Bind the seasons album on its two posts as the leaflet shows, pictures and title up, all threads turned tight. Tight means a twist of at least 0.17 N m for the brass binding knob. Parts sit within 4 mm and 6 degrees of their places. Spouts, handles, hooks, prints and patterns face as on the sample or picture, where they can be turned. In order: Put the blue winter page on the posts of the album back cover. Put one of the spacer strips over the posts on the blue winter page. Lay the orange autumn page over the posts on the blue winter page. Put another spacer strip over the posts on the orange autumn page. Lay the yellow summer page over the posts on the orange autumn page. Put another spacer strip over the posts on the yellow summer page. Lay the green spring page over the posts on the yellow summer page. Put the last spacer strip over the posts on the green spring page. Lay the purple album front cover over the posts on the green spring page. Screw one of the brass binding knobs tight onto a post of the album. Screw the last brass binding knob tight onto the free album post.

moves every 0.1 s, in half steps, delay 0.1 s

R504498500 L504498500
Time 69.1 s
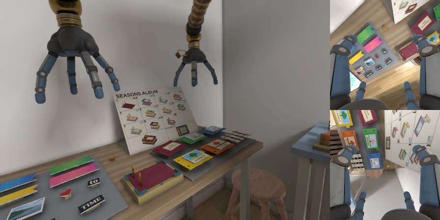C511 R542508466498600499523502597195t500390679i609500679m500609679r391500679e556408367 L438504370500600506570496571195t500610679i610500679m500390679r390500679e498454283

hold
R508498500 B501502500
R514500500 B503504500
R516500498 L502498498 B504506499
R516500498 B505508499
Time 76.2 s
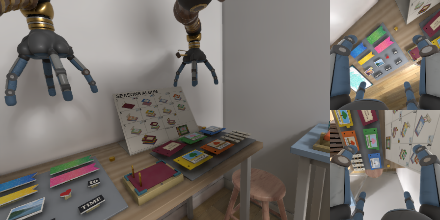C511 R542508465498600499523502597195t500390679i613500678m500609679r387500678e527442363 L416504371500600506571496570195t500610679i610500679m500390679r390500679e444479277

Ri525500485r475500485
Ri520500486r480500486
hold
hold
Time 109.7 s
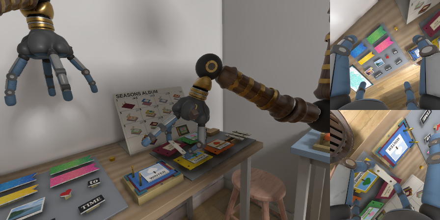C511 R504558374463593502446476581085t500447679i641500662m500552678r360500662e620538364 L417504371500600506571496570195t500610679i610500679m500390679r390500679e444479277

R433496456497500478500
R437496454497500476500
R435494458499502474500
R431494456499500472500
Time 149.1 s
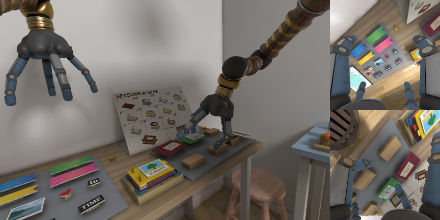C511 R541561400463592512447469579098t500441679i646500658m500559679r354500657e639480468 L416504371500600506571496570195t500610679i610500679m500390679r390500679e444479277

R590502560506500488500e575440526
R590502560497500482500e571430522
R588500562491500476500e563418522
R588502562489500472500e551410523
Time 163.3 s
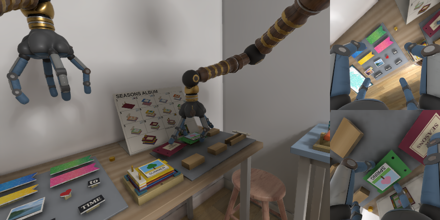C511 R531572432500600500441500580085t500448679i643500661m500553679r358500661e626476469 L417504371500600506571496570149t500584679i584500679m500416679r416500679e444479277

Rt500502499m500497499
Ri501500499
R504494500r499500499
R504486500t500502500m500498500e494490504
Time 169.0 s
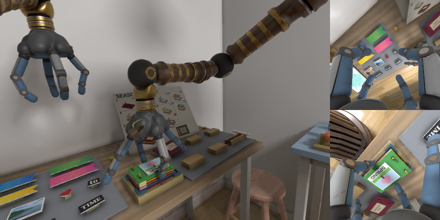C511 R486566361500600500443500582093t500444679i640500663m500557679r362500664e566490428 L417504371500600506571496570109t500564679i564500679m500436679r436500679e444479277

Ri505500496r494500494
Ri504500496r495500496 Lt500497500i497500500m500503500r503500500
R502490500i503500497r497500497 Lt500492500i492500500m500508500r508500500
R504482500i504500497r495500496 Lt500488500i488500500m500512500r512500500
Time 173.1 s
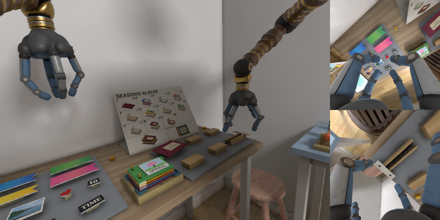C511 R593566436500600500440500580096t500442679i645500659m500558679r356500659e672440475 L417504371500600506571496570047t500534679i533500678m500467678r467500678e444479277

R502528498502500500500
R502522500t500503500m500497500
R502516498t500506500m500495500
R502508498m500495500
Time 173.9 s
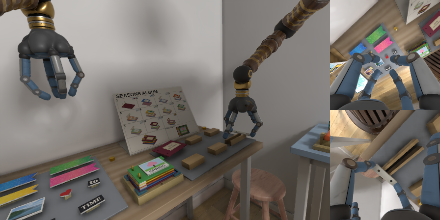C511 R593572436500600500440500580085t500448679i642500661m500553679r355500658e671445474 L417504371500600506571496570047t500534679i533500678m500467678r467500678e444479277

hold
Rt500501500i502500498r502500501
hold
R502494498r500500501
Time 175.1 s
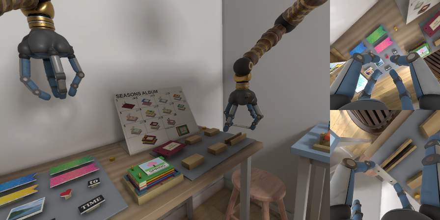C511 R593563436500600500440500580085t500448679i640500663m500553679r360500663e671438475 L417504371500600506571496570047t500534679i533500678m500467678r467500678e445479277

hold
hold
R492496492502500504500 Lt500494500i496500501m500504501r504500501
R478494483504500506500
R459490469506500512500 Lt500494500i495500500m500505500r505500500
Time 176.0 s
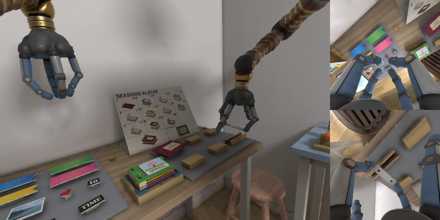C511 R577560425486599509441484579085t500448679i640500663m500553679r360500663e663453475 L417504371500600506571496570027t500523677i523500676m500477676r477500676e444479277

R420486440511500522500e438578492
R420490440507500518500e426572490
R418494442502500514500e420564488
R418496444498498510500e420556484
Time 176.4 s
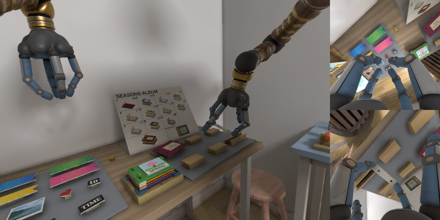C511 R558557412472595515445471578085t500448679i640500663m500553679r360500663e647469473 L417504371500600506571496570034t500527679i527500678m500473678r473500678e444479277

R418498442494498508500e419550482
R420500442494498508500e421544480
R420500444494498508500e421542474
R418498444492498506500e425538472
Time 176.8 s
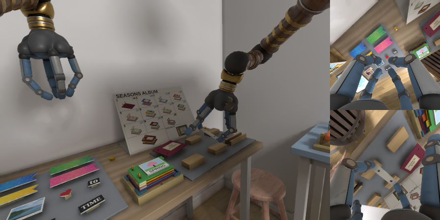C511 R539557399467594511445471579085t500448679i640500663m500553679r360500663e628480467 L417504371500600506571496570034t500527679i527500679m500473679r473500679e444479277

R418498444492498508500e425536468
R420498442494500508500e427534468
R420500442494500508500e427530466
R418498444494498506500e427524464
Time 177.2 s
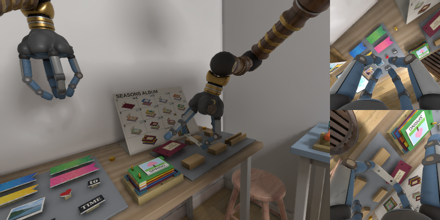C511 R520557386463593507447473580085t500448679i640500663m500553679r360500663e611487460 L417504371500600506571496570034t500527679i527500679m500473679r473500679e444479277

R416498444494498504500e425520460
R416498444494498496500e411510454
R416498444496500488500
R418498446497500480500
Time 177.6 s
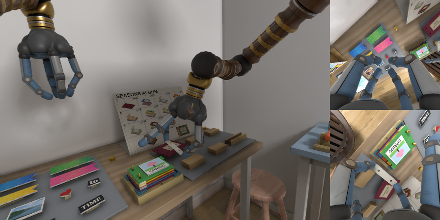C511 R501557373465594502445477581085t500448679i640500663m500553679r360500663e590490448 L417504371500600506571496570034t500527679i527500679m500473679r473500679e444479277

R425500450497500474500
R427498452497500472500
R427498452497500472500
R435502456497500476500
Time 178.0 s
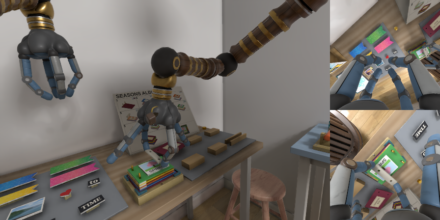C511 R485558361486599501442491581085t500448679i640500663m500553679r360500663e566486431 L417504371500600506571496570034t500527679i527500679m500473679r473500679e444479277

R449506463499500482500e426472432
R467506475500500488500
R484504488
R498504498498500500500
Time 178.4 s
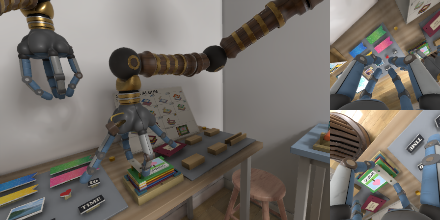C511 R475560354501600501442500581085t500448679i640500663m500553679r360500663e555482419 L417504371500600506571496570034t500527679i527500679m500473679r473500679e444479277

hold
hold
R502498500
hold
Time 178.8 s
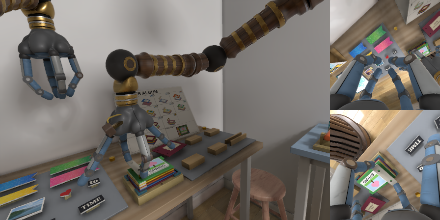C511 R474560354500600500442500581085t500448679i640500663m500553679r360500663e555483419 L417504371500600506571496570034t500527679i527500679m500473679r473500679e444479277

hold
hold
hold
R502500500
R502502500502500500500
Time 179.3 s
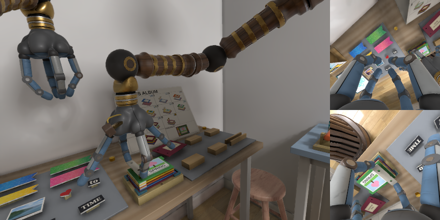C511 R474560354500600500442500581085t500448679i640500663m500553679r360500663e555483419 L417504371500600506571496570034t500527679i527500679m500473679r473500679e444479277

R502502500
R502504500
R504508500
R504510500
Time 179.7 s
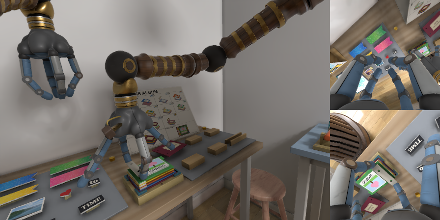C511 R474562354500600501442500581085t500448679i640500663m500553679r360500663e555483419 L417504371500600506571496570034t500527679i527500679m500473679r473500679e444479277

R504510500
R504510498
R502512498
R502510500i503500498r498500498
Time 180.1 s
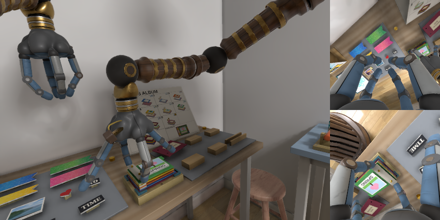C511 R474565354501600501442500581085t500448679i640500663m500553679r360500663e555484418 L417504371500600506571496570034t500527679i527500679m500473679r473500679e444479277

R502506500t500501500i501500499m500499500r499500499
R502502500t500499500i499500500m500501500r499500500
Rt500498500i499500501m500502500
Rt500497500i498500502m500503500
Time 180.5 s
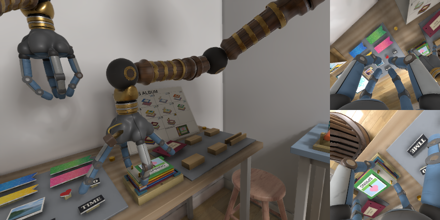C511 R474566354500600501442500581087t500447679i640500663m500554679r361500663e555485418 L417504371500600506571496570034t500527679i527500679m500473679r473500679e444479277

Rt500497500i497500503m500503500r499500500
Rt500495500i503500498m500505500r497500497
R504498500i506500495r496500497
Ri507500494m500502500r496500496
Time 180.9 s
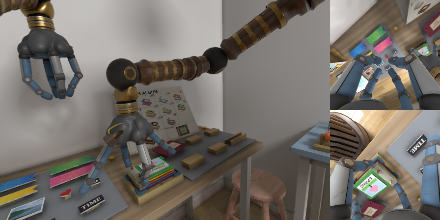C511 R474566354500600501442500581097t500442679i641500662m500559679r360500663e556485418 L417504371500600506571496570034t500527679i527500679m500473679r473500679e444479277

Rt500498500m500502500r495500496
R502490500t500496500m500504500r495500496
R504480502500500502500
R510472512500498504500i501500499r497500497
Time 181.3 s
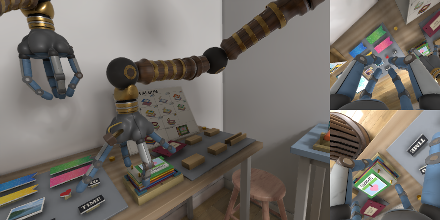C511 R474564354500600501442499581104t500438679i645500658m500562679r356500659e556484419 L417504371500600506571496570034t500527679i527500679m500473679r473500679e444479277

R519468527500496508500e519490539
R531470551500494516500e544496565
R542478573503492520500e570506582
R550486587503490522500e588510586
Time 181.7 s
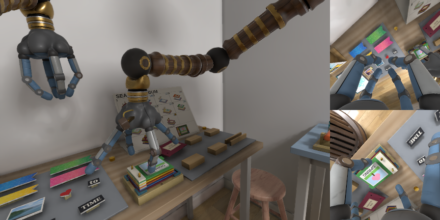C511 R480558365488599501438492578105t500438679i645500659m500563679r354500658e566484433 L417504371500600506571496570034t500527679i527500679m500473679r473500679e444480277

R555492593505488520500i502500498e596508581
R553500595504488510500e588500570
R551508593502488498500e570490556
R549512593500488486500e549480545
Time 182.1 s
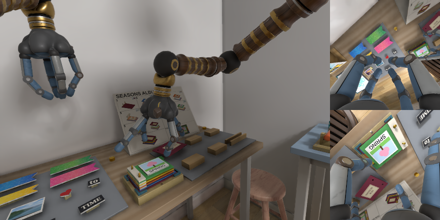C511 R490558386479598502432485572106t500438679i644500659m500563679r354500658e586485450 L417504371500600506571496570034t500527679i527500679m500473679r473500679e444479277

R547518593499490476500e529476533
R540520585499490474500e515478522
R534518571499492478500e508482516
R525514547500494484500
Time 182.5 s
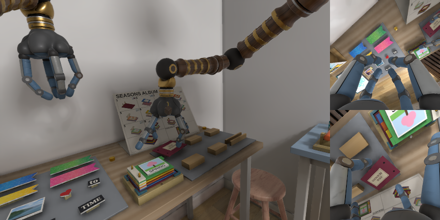C511 R499562405496600500425497566106t500438679i644500659m500563679r354500658e593480456 L417504371500600506571496570034t500527679i527500679m500473679r473500679e444480277

R517512524500496490500
R508506510
hold
hold
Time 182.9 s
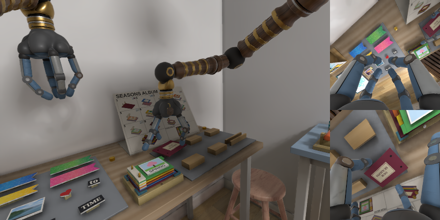C511 R501564408500600500424500565106t500438679i644500659m500563679r354500658e593480457 L417504371500600506571496570034t500527679i527500679m500473679r473500679e444480277

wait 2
R502508500t500502500i502500498m500497500r501500501
R502518500i499500500m500496499r504500503
R502528500i502500498m500497500r500500501
R502532500t500503500m500497500r498500499
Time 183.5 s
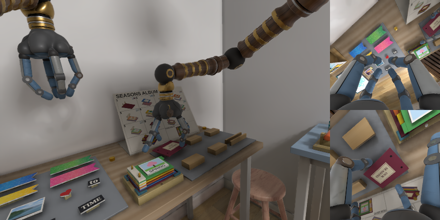C511 R501567408500600500424500565101t500439679i641500662m500560679r357500660e593482456 L417504371500600506571496570034t500527679i527500679m500473679r473500679e444480277

R502526500t500505500m500495500
R502516502t500505500m500495500
R504506500t500505500m500495500
R504500498t500502499i502500498m500497499r503500502e494494500
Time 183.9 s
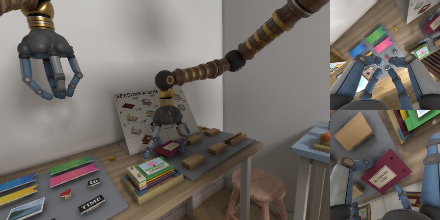C511 R501572409500600500424500565093t500443679i643500661m500556679r354500657e593484455 L417504371500600506571496570034t500527679i527500679m500473679r473500679e444480277

Ri500500499r505500504
Ri499500500r506500505
Rr505500504
Ri502500498r504500504
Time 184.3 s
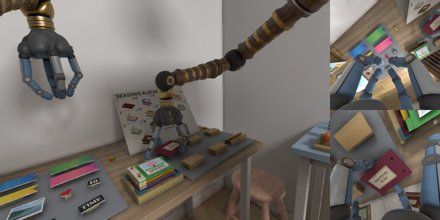C511 R501572409500600500424500565093t500443678i638500665m500556678r359500662e593483455 L417504371500600506571496570034t500527679i527500679m500473679r473500679e444479277

hold
R502494500
R502486500t500502500r498500499
R502472500
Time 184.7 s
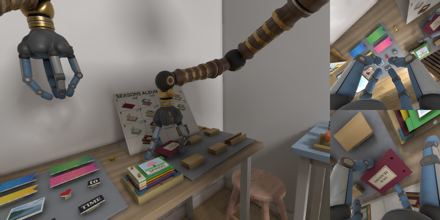C511 R501572409500600500424500565093t500443678i636500666m500556678r362500664e593483455 L417504371500600506571496570034t500527679i527500679m500473679r473500679e444479277

R502462500
R504464500
R504472500
R502486500
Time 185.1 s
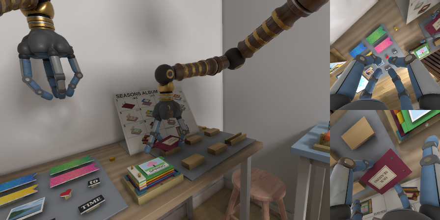C511 R501565409500600500424500565093t500443679i636500666m500556678r361500664e593480457 L417504371500600506571496570034t500527679i527500679m500473679r473500679e444479277

hold
hold
hold
hold
R500496488502502502500
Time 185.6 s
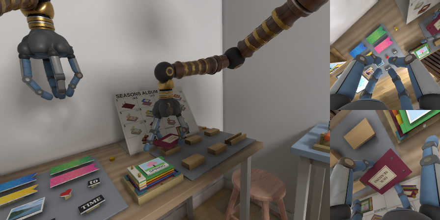C511 R501564409500600500424500565093t500443679i636500666m500556678r361500664e593480457 L417504371500600506571496570034t500527679i527500679m500473679r473500679e444479277

R495492474502504506500
R487488452500506512500e486504490
R480484433500510516500
R476482419500512516500
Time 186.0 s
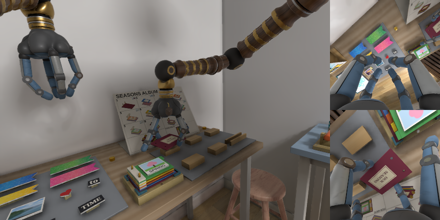C511 R498562401494600501427495568093t500444679i636500666m500556678r361500664e590482454 L417504371500600506571496570034t500527679i527500679m500473679r473500679e444479277

R471482411500512514500
R469484407498514506500e441512454
R467488407498514498500e426504446
R467492411498512490500e420502436
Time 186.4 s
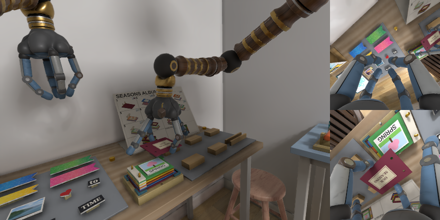C511 R492559381488599502435491575093t500444679i636500666m500556678r361500664e578485444 L417504371500600506571496570034t500527679i527500679m500473679r473500679e444479277

R470496413496512484500e420498430
R476500431496510486500
R485502450498508490500
R493504474
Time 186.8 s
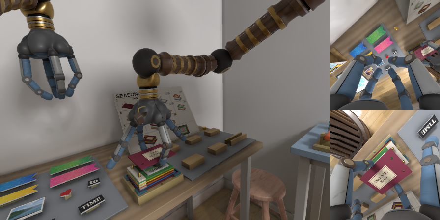C511 R485559364499600500441499581093t500444679i636500666m500556678r361500664e564484431 L417504371500600506571496570034t500527679i527500679m500473679r473500679e444479277

R500506490
R502502498500500500500
hold
R502498500
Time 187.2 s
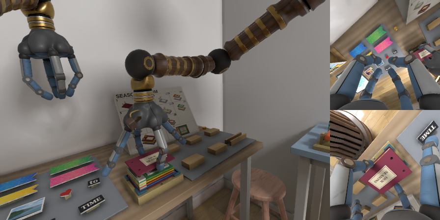C511 R485560361500600500442500582093t500444679i636500666m500556678r361500664e563485429 L417504371500600506571496570034t500527679i527500679m500473679r473500679e444479277

hold
hold
hold
R504500500
R502504500498500500500
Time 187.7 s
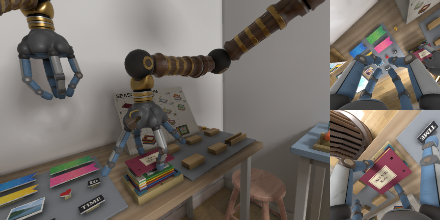C511 R485560361500600500442500582093t500444679i636500666m500556678r361500664e563485429 L417504371500600506571496570034t500527679i527500679m500473679r473500679e444479277

R502506500
R502506500
R502506500
R504508500
